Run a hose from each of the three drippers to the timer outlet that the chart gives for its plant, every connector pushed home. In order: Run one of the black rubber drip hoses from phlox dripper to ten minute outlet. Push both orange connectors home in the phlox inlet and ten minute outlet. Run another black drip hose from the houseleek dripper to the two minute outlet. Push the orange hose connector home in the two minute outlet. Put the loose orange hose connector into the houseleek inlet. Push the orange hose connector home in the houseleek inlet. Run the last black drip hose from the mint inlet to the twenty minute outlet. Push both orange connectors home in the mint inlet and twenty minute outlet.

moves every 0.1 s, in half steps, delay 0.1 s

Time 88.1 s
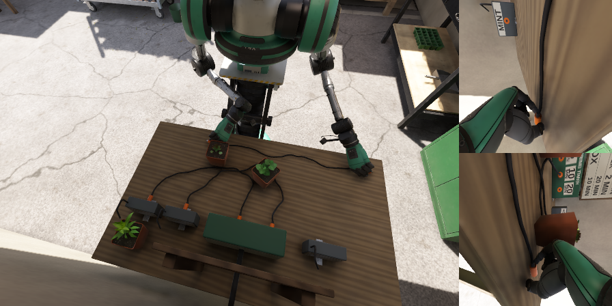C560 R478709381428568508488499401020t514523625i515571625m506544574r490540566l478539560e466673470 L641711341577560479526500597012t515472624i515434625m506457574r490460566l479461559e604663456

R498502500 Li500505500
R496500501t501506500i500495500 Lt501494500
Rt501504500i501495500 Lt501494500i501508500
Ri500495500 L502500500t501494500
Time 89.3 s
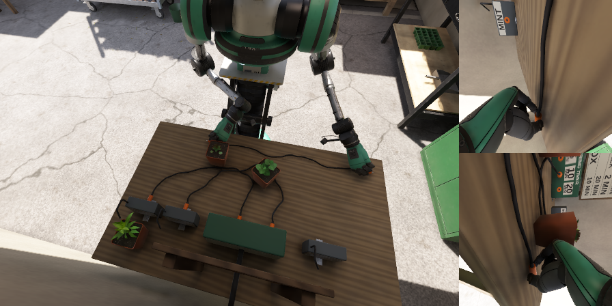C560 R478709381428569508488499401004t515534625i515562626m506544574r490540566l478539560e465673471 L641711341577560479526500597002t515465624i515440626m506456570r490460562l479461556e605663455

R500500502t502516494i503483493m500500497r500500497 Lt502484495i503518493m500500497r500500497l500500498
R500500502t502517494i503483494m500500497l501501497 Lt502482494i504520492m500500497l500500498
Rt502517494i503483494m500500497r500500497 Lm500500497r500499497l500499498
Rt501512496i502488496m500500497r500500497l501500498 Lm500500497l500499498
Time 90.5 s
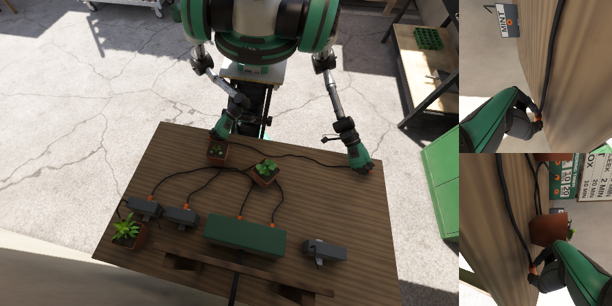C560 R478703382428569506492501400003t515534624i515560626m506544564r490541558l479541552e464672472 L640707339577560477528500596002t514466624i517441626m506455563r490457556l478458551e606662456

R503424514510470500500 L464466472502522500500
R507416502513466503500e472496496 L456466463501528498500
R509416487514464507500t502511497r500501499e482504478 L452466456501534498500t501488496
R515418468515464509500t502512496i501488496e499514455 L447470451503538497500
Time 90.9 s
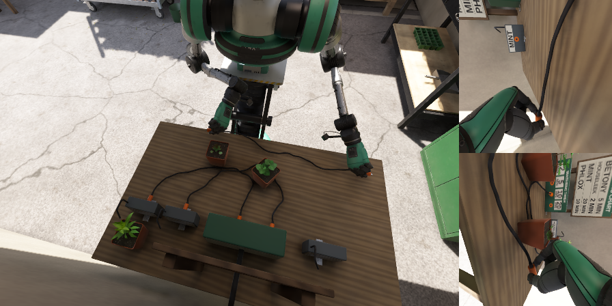C560 R478688384427568495514508401004t515534624i516560626m506545562r490541557l478542551e459671475 L633701333573560466543498590004t518467625i516441626m506455562r490457556l478458551e615659454

R519430452513464509500t502511497i501490497r500501499 L442474448504540499500t499486496
R522444437511466510500 L442480448504540499500t500484495i503515495m500500501
R522460429508464508500t501513496i502487496 L442484448504542499500t500482494i503517494
R522476421505464505500t502515495i503485495 L442488446503542497500t500480493i503520492
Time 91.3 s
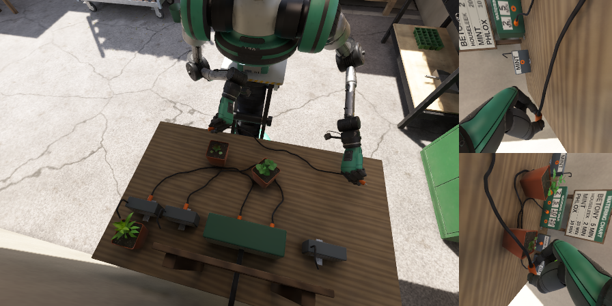C560 R482675373425564482536517408004t515534624i516560626m506545562r490542556l478542551e460673464 L621696323562560449566495575003t517466625i516441626m506455562r490457556l478458551e628651445

R521490417502462501500t502517494i503483494 L441490444503542497500t501478492i503522491
R520502413502460500500t502520492i503481492 L442494446503540497500t502476491i505524490
R519510411501460498500t503522492i503479491 L442496446505540497500
R518518407501460496500t503522491i504478490 L442498446505542497500
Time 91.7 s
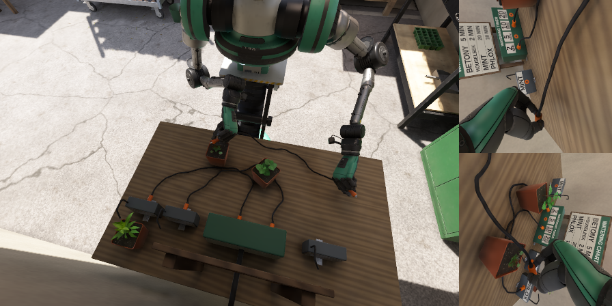C560 R487673356430563465559521422003t515535624i516559626m506545562r490542556l478542551e460674451 L609695311547560435584492554003t517466625i515441626m506455563r490457556l478458551e639641430

R518524407501460496500i504478491 L444498448505540497500
R516528412501462496500 L451500452503536497500
R513528419502466493500 L456500455503534497500e499454422
R512530421502468493500 L459500459503532497500e489472429
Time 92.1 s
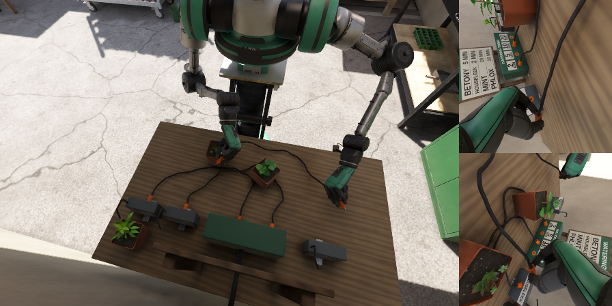C560 R491678337443564449577521440002t514535624i518559626m506545562r490542556l478542551e457673440 L597695301531561427595488530003t517466625i515441626m506455563r490457556l478458551e644628410

R514530422503468495500t505522491r499501500 L457500459503532497500e484482436
R514534421503468495500 L457502459503530495500t501476491e479490441
R515536416505466495500 L455502458503532495500
R516538412504466493500e469458425 L448502455503534495500t500480492i504521491
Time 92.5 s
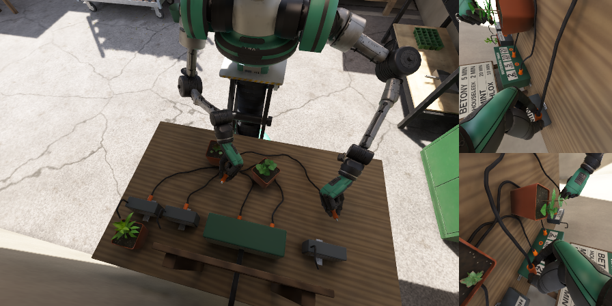C560 R495684321457567439589520459002t514535624i518559626m506545562r490543556l478542551e454670429 L589696292517562423598484509002t517466625i515441626m506455563r490457556l478458551e641624397

R515540416505466495500t506522491e473454422 L448502457503534497500t500478491i504523490
R510538421505470495500e478452425 L451502460503532497500t501477491i505524490
R511532436505474495500e488454435 L461500466501528496500
R508524447503480495500e495462448 L469500475499522496500t504484494i500518493m500500499
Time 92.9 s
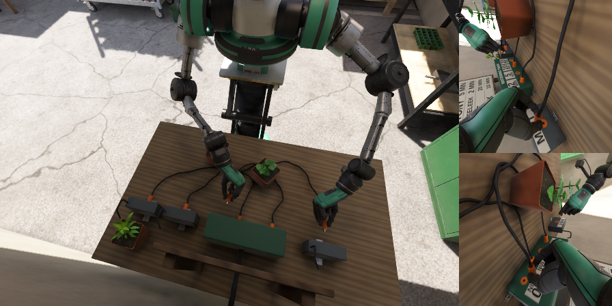C560 R499691304472570434596519480002t516535624i518559626m506545562r489543556l478542551e450661414 L579697284502563422597481487002t513465624i516441626m506455563r490457556l478458551e634632389

R504518464501484498500e506474466 L479498482500514498500t504490497i502512496
R503514477501490498500e509484479 L487500489501510498500t504489497
R502506489t503519493i501481492 L494498493
Rt503512496i500488495 L498500499500502500500t502488496
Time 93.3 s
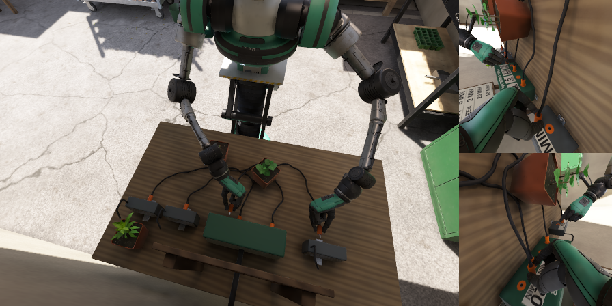C560 R500694297480571433598518489002t517535624i518560626m506545562r489543556l478542551e450655406 L574697280495563423595480477004t515467625i516441626m506455562r490457556l478458551e628635385

Rt502510497i500490497
Ri501491497
Rt500510497i501490497
hold
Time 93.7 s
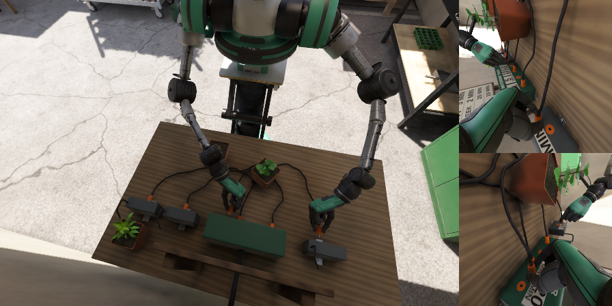C560 R500694297480571433598518489003t519534624i515560626m506545562r489543556l478542551e451655406 L574697280495563423595480477003t516467624i516441626m506455562r490457556l478458551e627636384

hold
L502500500
hold
hold
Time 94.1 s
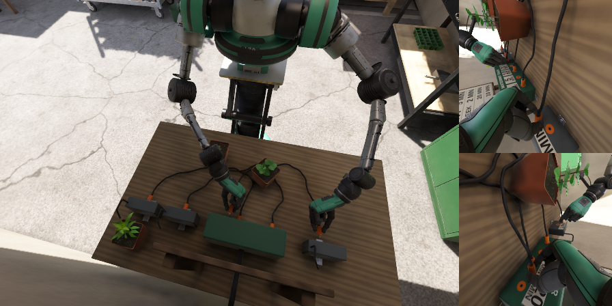C560 R500694297480571433598518489003t518534624i515560626m506545562r489543556l478542551e451655406 L575697280495563423595480477003t516467624i516441626m506455562r490457556l478458551e627636384

Rt499510497
hold
hold
R490510500504496499500 L508510498502504500500
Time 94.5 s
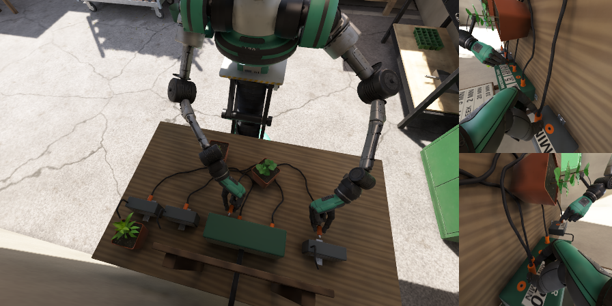C560 R500694297480571433598518489003t517534624i515560626m506545562r489543556l478542551e451655406 L575697280495563423595480477003t516467624i516441626m506455562r490457556l478458551e627636384

R480520501508492498500 L517520494504506499500
R471524499508492498500 L522526488504508499500t501489497i502511497
R474522496508492498500t499509497 L518524487504508499500
R480516493 L514520488
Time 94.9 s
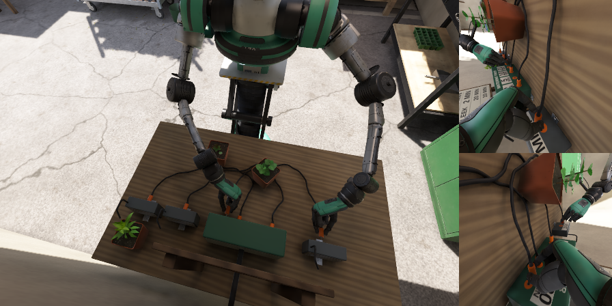C560 R496698297483574435598517494003t517534624i515560626m506545562r489543556l478542551e450654405 L578701278492565424594480473004t516466624i516441626m506455562r490457556l478458551e625638383

R485510491 L508514492t500489497
R492506492t499509497i502491497 L502506493
R496502491 L501500494
R498498490 L500498492
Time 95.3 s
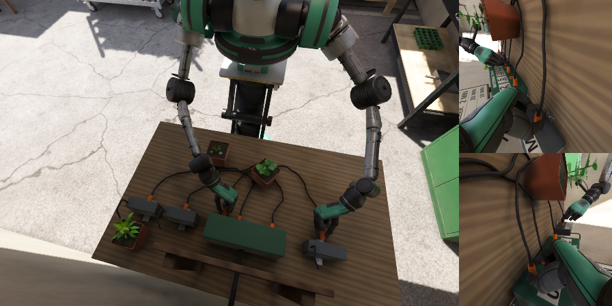C560 R494701295485575436598517496004t517534624i516560626m506545562r489543556l478542551e450653403 L579703277491565425594480471003t515466624i516441626m506455562r490457556l478458551e622639381

R497498488 L498500490
R497500488 L497500488
R497500488 L497500488
Rt498510497i501489497 L498498490t501489497i502513496m500500501
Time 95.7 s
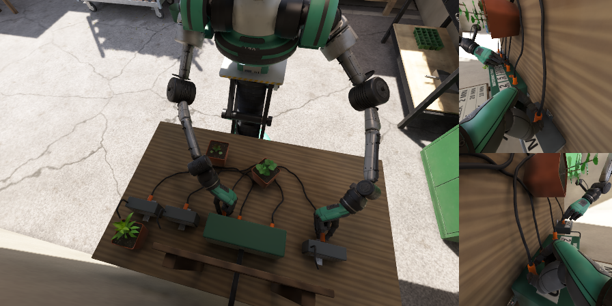C560 R493701293484576436598517496003t517534624i516560626m506545562r489543556l478542551e451651402 L579703275491566425594480471003t515466624i516441627m506455562r490457556l478458551e620640379

Rt497511497i501487496 Lt501487496i502515495
Rt498513496i502485495 Lt500485495i502517494
Rt498515495i503483494 Lt500483494i502519492
Rt498517494i503481493 Lt501481494i504521492
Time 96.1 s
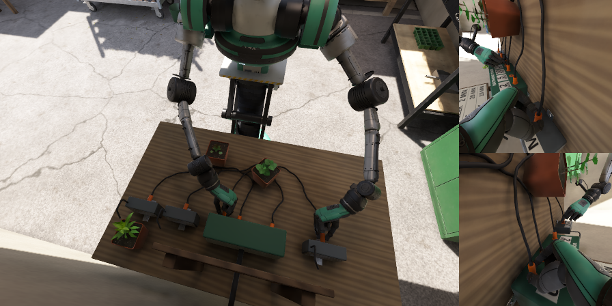C560 R493700293484576436598517496003t518535624i516560626m506545562r489543556l478542551e452651401 L578703275491566425594480471003t516466624i515441626m506455563r490457556l478458551e619640379

Rt498519493i503479492 Lt501479493i504522491
R499500494
R498500490 L498500492
R497500486 L497498488
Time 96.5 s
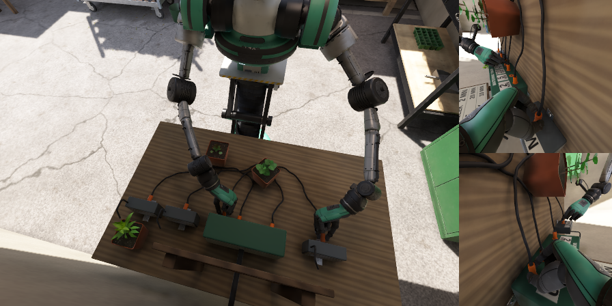C560 R493700293484576436598517496002t517535624i515560626m506545562r489543556l478542551e452651401 L579703274491565425594480471002t517465624i516441626m506455563r490457556l478458551e619640379

R496498483 L496498483
R496498483 L496498483
L498500484
Rt495518494
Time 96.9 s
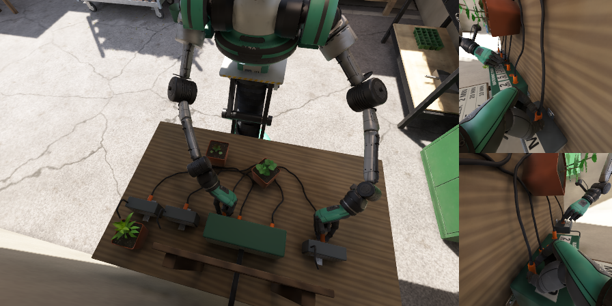C560 R493700292485576437598517496002t519535624i515560626m506545562r489543556l478542551e453650400 L578703274491566425594480471002t518465625i516441626m506455563r490457556l478458551e618640378

Lt498480493
hold
hold
R494502485 L498498484
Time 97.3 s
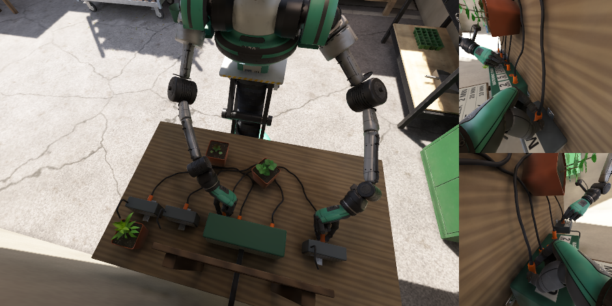C560 R493700292485576437598517496002t519536624i515560626m506545562r489543556l478542551e453650400 L578703274491566425594480471002t518465625i516441626m506455563r490457556l478458551e617640378

Rt494518493
R494502485 L498498482
L499498480
hold
